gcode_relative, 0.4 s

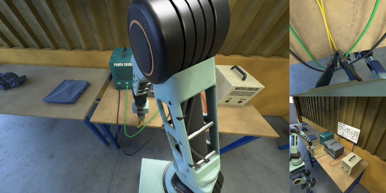R 359 201 59, 9 0 -100, 6 -100 0, 5. Base. Camera 0 143 662, 69 7 -72, 10 -100 0

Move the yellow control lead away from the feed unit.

G91 G1 X-10.4 Y-1.7 Z-25.3 A0.0 B0.0 C0.0 S0.3
